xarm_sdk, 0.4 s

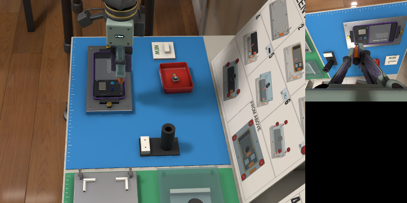R 743 57 105, 0 0 -100, -100 5 0, 9. Camera 1552 73 851, -69 5 -72, 2 100 5
arm.set_servo_cartesian([743.2, 57.3, 104.7, -179.7, 0.1, -92.8])
arm.set_gripper_position(64)

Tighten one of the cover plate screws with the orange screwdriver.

arm.set_servo_cartesian([743.1, 55.6, 102.7, -179.8, 0.2, -141.0])
arm.set_gripper_position(0)
